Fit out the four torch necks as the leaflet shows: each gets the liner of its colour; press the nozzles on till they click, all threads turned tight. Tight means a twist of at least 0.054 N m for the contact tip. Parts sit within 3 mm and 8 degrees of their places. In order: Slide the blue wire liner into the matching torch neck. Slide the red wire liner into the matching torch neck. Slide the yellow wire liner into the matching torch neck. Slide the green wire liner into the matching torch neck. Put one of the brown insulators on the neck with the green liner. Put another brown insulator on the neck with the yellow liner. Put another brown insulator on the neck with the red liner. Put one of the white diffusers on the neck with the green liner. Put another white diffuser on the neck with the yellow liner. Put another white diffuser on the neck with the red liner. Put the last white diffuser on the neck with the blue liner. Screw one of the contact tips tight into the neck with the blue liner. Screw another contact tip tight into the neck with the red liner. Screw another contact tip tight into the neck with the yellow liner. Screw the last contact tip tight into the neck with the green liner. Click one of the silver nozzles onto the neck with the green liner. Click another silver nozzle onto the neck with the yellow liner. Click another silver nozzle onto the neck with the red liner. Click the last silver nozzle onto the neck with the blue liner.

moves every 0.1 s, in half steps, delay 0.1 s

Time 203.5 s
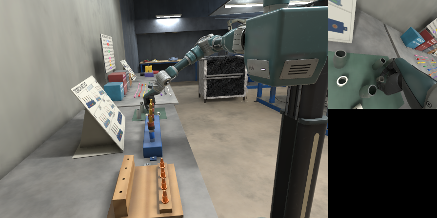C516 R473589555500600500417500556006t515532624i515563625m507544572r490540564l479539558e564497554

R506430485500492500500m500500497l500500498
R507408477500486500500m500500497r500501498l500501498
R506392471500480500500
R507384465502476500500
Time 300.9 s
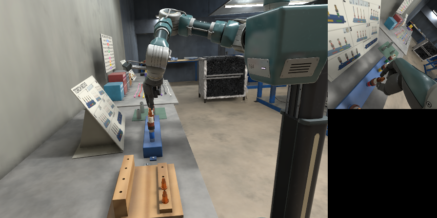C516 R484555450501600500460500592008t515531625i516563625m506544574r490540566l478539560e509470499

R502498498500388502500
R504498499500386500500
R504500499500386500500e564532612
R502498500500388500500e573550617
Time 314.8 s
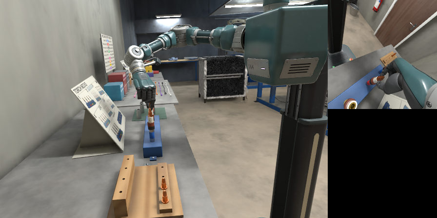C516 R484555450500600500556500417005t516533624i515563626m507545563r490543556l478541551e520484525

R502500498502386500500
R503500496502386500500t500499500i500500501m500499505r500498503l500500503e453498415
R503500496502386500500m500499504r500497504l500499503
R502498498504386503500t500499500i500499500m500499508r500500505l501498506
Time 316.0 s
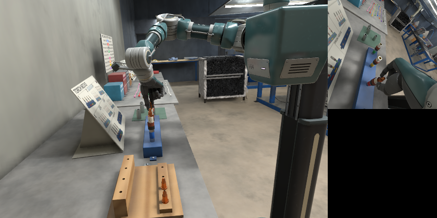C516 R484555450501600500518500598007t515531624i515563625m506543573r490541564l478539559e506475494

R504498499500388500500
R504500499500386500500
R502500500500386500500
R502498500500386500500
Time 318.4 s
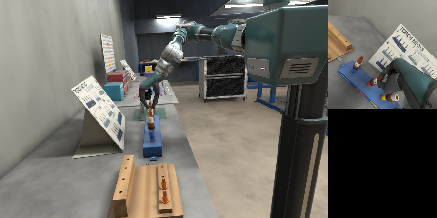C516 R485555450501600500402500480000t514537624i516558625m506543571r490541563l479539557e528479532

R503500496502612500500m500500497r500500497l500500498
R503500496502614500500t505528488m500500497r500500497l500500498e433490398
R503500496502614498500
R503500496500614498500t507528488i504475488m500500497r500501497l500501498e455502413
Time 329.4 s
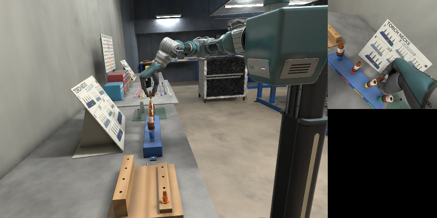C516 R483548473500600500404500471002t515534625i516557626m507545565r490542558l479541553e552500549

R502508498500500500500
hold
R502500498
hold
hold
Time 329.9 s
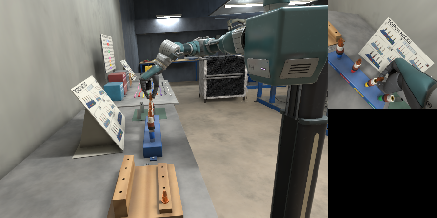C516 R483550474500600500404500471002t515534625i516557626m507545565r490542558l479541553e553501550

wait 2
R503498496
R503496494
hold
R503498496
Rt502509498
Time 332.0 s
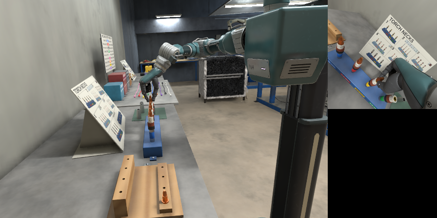C516 R482554473501600500404501471001t515534625i516557626m507545565r490542558l479541553e552502549

hold
hold
R502500498500524500500
R502500498502554498500
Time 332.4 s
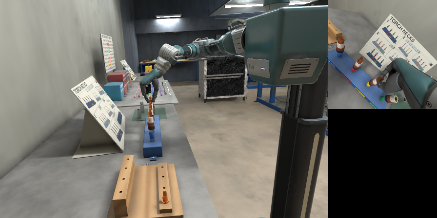C516 R483554473501600500404501471001t515535625i516557626m507545565r490542558l479541553e552502549

R503500496502586498500e440516468
R503500496502604498500
R502500498502616500500
R504502499502618500500e405522425
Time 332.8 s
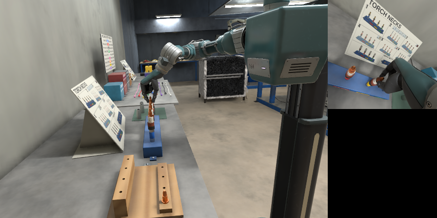C516 R483554473502600500402502521001t515535625i516557626m507545565r490542558l479541553e541505543

R504502497502614498500e411488427
R503502496502608498500e419446430
R503500496502608498500e427412430
R502500498502614498500
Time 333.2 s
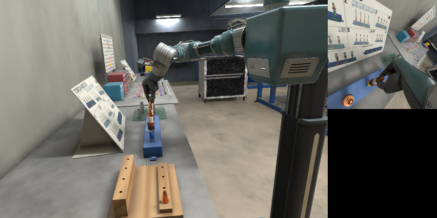C516 R483554473501600499446501584001t514535625i516557626m507545564r490542558l479541553e524503529

R502500498502620498500
R502500498500620498500e465432443
R502500498500620498500e476426452
R500500498500620500500
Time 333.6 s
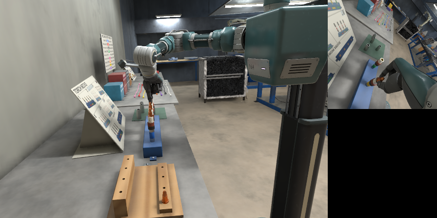C516 R483554473501600500521499598001t514535625i516557626m507545564r490542558l479541553e514489517

R500500498500620500500e497498494
R500500498498620500500
R500500498498622500500
R500500498498622500500
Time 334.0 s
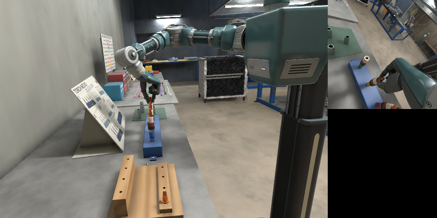C516 R483554473501600501586499551001t514535625i516557626m507545564r490542558l479541553e513485514

R498500498498620500500t504509497
R498500498498620500500e543506558
R498500500498620502500
R498500500500620502500
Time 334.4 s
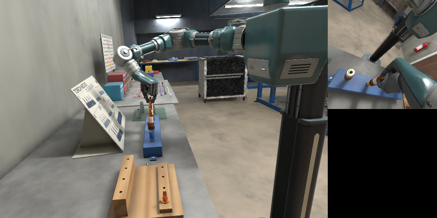C516 R483555472502600501596499472001t515535624i516558626m507545564r490542558l479541553e518488523

R498498500498620502500
R498498502498622502500
R500498502498622502500
R500498502500620502500
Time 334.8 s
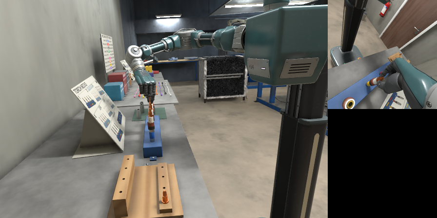C516 R483555472502600501545500411001t516536624i516558626m507545564r490542558l479541553e532489537

R500498502498610502500e580494549
R500498502498598502500
R502498500500586502500t501507498
R502498500500556502500
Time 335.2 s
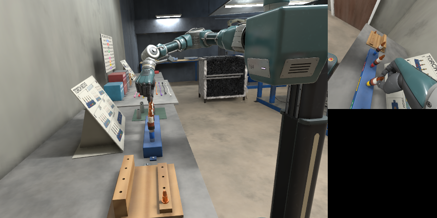C516 R483555473502600501472501404001t517536624i516558626m507545564r490542558l479541553e547488547

hold
R500498500500506502500
hold
hold
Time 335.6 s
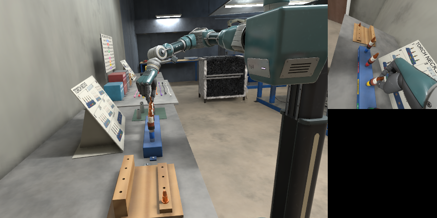C516 R483555473502600500449501414001t516535624i516558626m507545564r490542558l479541553e550488549

Rt499508498
R500498498500494502500t500504499i501495499
R500498498500480502500t500501500i500499500
R500498500500460502500t500499500i500501500
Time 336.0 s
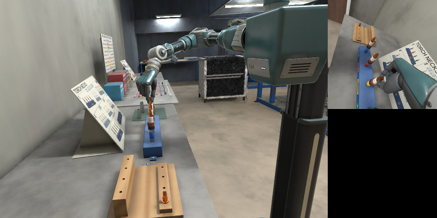C516 R483555473501600500451501413002t516535625i516558626m507545564r490542558l479541553e550488549

R500500500500436500500t500498500i500501500
R502500498500414500500i500502499
R503500496500398500500t500497499i500502499
R503500496500390500500t499497500i499504499m500499503r500500502l500499502e422498449
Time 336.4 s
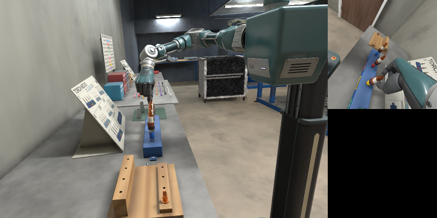C516 R483555473501600500496500400005t516533625i515562626m507545564r490542558l479541553e544488546

R503498496500386500500m500499505r500499504
R503498496500384500500i500501499m500500504l501498503
R503498496502386500500i500499500m500501504r500500504l500498503
R502500498502386500500m499501503l500498503
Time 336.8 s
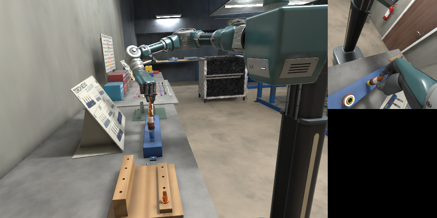C516 R483555473501600499568498427009t516530625i515565625m507544569r490541562l479540555e529488535

R502500498502386500500r500500502l500500502e441490429
R504500499502386500500m500500502r500500502l501500502
R502498498502386502500
R502500498502384502500t499500500m500500502r500499501e469472447
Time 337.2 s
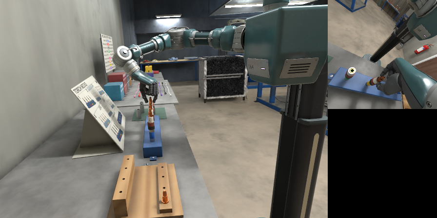C516 R483554473502600499600498496009t516530625i515564626m506544572r490541565l479539559e517487521

R502500498502384502500r500499501e476450450
R502498500502386502500m500499501e485446460
R502498500502386502500m500499501
R502498500502386500500
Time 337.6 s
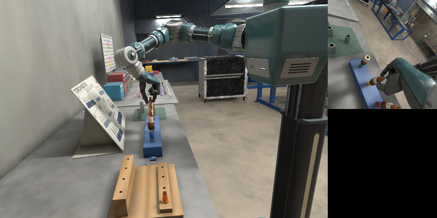C516 R483555473501600500573499568009t515530625i515564626m506544574r490540566l479538559e512480512

R504498499500386500500e509474505
R504498499500386500500
R504498499500386502500
R504500499500388500500
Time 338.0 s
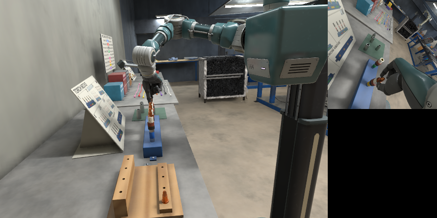C516 R483554473502600500503500600008t515530625i515564626m506543574r490540566l479538559e514474513

R502500498500388500500
R502498498500386500500
R502498498500386502500e571530590
R504498499498386502500
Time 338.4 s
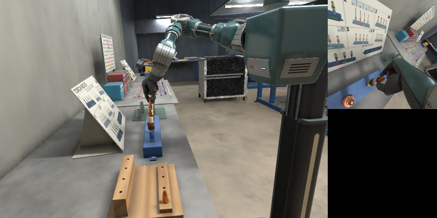C516 R483554473502600500431501573008t515530625i515564626m506543574r490540566l479538559e522473524

R504500501498388502500e600550598
R502498500498390502500
R500498500500394502500
R498498498498408502500
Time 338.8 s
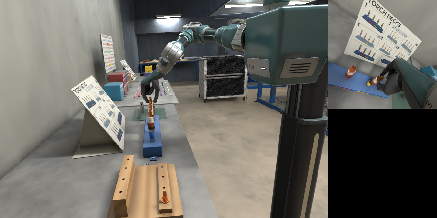C516 R483555473502600501400502504008t515530625i515564626m506543574r490540566l479538559e540481542

R498498498498444502500
R500498500498478502500
hold
hold
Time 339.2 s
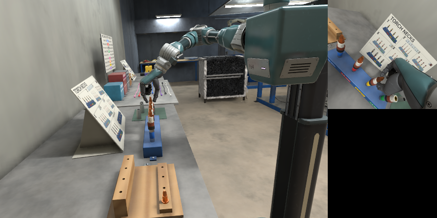C516 R483554473501600501405501470008t515530625i515564626m506543574r490540566l479538559e549484548

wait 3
R502500498
hold
hold
R502500498t500502500i500499500
R502500498500502500500t500506500i500495500
R503500496500504500500
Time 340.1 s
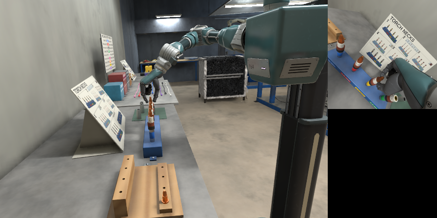C516 R483555473501600500404501471008t515531625i515563626m506543574r490540566l479538559e550484548

R503500496500506500500t500506500i501494500
R503498496500510500500t500502499i500498499e498510500
R502498498500516500500t501507498i501493498m500500499r500500499l500501500
R502500498500524500500t502511496i502489496m500500497r500500497l500501498
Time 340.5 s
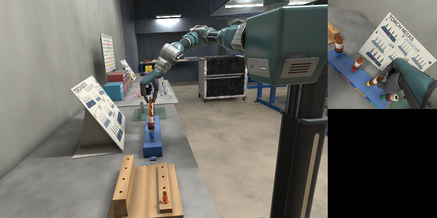C516 R483555473501600500403501475002t514535625i515560626m506543574r490540566l479538559e549485548

R503500496500542500500t502514495i502486495
R503500496502562498500m500500497r500500497l501500497
R503500496502586498500t503515495i502486495m500500497r500500497
R503500496502604498500m500500497l500500498e410478435
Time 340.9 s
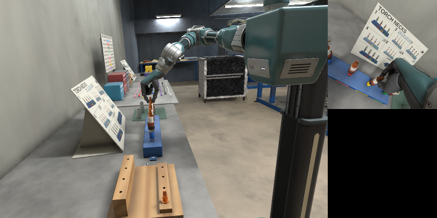C516 R483555473501600500400501502000t514536624i516558625m506544571r491540563l479539557e543484545

R503500496502612500500m500500497r499500497l500500498
R501500496502616500500e411480415
R501500496502616500500t504515495m500500497r500501497l500501498
R500500498502616498500e436496423
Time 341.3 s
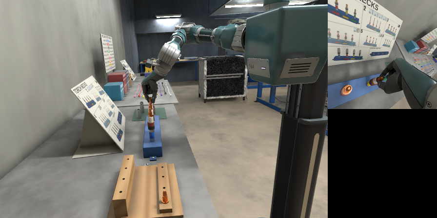C516 R483555473501600499427501569000t513536624i516558625m506544568r490540559l479539554e526481530

R500500498500616498500t506515495m500500497r500501498l500501498e451484431
R500500498500616498500e460482436
R498500498502618500500m500501498r499501499l500501499
R498500498502618498500
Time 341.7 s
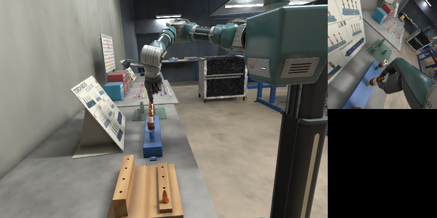C516 R483555473501600500498500600000t513536624i516557625m507544565r490541557l479541552e515478516

R498500500500616500500
R498500500498616500500t507516495i502487496m500500499r500502499
R498500500500616500500
R498500502500618500500
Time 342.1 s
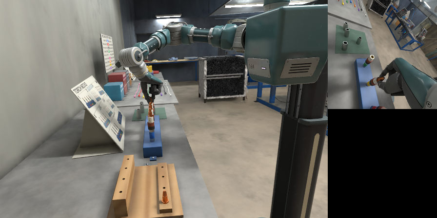C516 R483555472501600500570499572000t513536624i516558625m507545563r490542556l478541551e512483513

R500500502500618500500
R500500502498616502500e528514546
R500500502498616502500
R500500502500618502500
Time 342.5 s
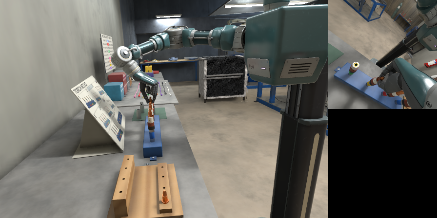C516 R483555472501600501600499500000t514537624i516559626m507545563r490543556l478542551e515486519

R501500504500618500500e557502568
R501500504498616500500
R502500502498616502500t506514495
R502500502500618502500
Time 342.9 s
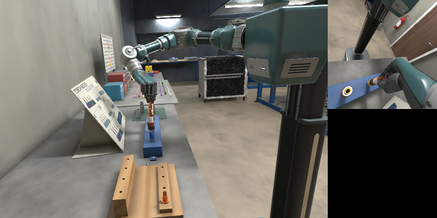C516 R483555473502600501570500429000t514537624i516559626m507545563r490543556l478542551e526487532

R502500502500618502500
R502500502498614502500
R504500503498604502500
R504500501500594502500
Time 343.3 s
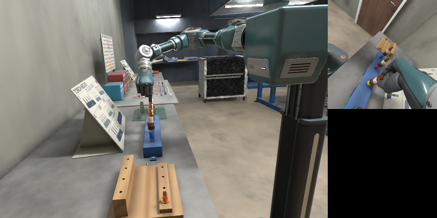C516 R483555473502600501499501400000t516537624i516559626m507545563r490543556l478542551e542488544

R504500501500576500500t503513495i503485494e542490520
R504498499498544502500
R502498498
hold
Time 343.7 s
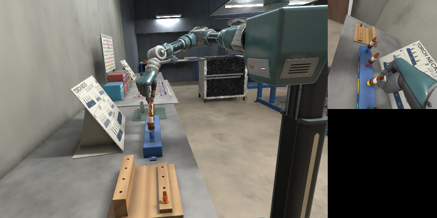C516 R483555473502600500450501414000t516537624i516559626m507545563r490543556l478542551e550486548

hold
R502498498500488500500t502508498i501491497
R502498498500470500500t500501500i500499500
R502498498502444500500t500499500i500501500
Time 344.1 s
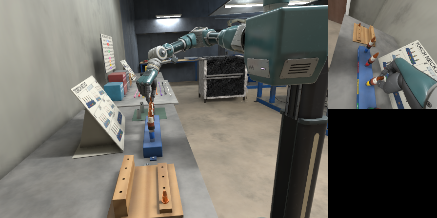C516 R483555473501600500451500413000t516537624i517559626m507545563r490543556l478542551e550486549

R502500498502422500500t500499500i500501500
R502500498500404500500t500498499i500501499
R502500498500392500500t500497500i500501500
R503500496500386500500t500497500i500501499
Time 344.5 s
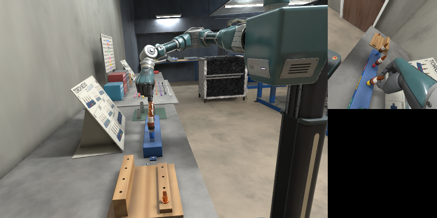C516 R483555473501600501498501400004t517535624i516563626m507545563r490543556l478542551e542487544

R501500496500386500500e416500434
R501500496500386500500
R503498496500386500500t500499500m500499505r500500503l500499503
R504500497502386500500t499499500i499500500m500498507r500498506e435494427
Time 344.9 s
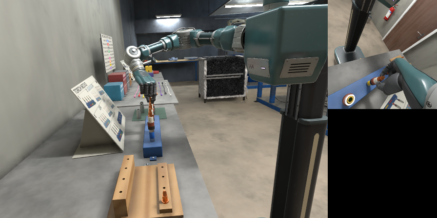C516 R483555473501600500569499428007t516532624i516563625m507545563r490543556l478542551e527487532

R502500498502386502500t499499500m500499506r500499503l501497504
R502500500502384502500t499499500r500498505l501498503
R502498500502384502500m500500502r500499504l501499503
R502498498502386502500m500500502r500499504e472468450
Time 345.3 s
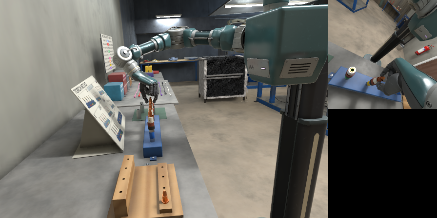C516 R483555473502600499600498498007t516531624i515564625m507543569r490541561l479539556e516486520

R500498498502386502500m500500502l500500502e482454457
R500498500502386502500m499500502r500500502
R502500500502386502500m499500502l500500501
R504500501502386502500m500500502l500500501
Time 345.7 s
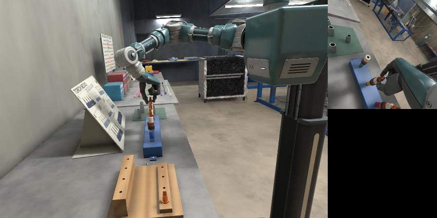C516 R483555472502600499572499569008t515531624i515564625m507543572r490540565l479539558e512480512

R504498501502386502500m500501502
R502498498500386500500e521476525
R502498498500386500500
R504498499500386500500
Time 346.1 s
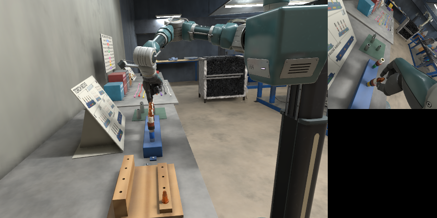C516 R483555473501600500501500600008t515531624i515564625m506543574r490541566l478539559e515476515

R504498499500388500500
R502498498500388502500
R502500498498386502500e580530592
R504500499498386500500e596552600
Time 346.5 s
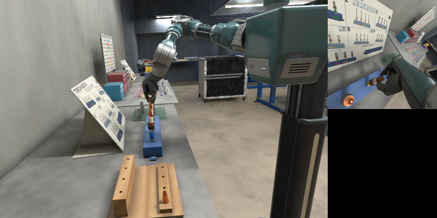C516 R483555473502600500430501572008t515531624i515564625m506544574r490541566l478539559e524474527

R502498500500388502500
R502498500500392502500
R500498500498398502500
R500498500498428502500
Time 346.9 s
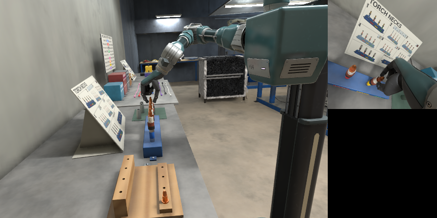C516 R483555473502600501400502502008t515531624i515564625m506544574r490541566l478539559e542482544

R498498500
R500498498498492500500
R500500498498500500500
hold
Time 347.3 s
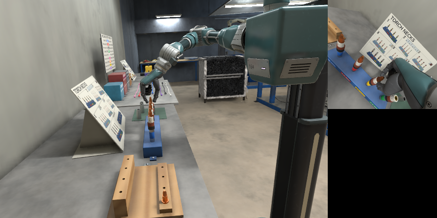C516 R483555473501600501405501470008t515531624i515564625m506544574r490541566l478539559e549485548

hold
R502498498500502500500t499503500i500497500
R502498498500504500500t499504500i500496500
R503500496500508500500t500504500
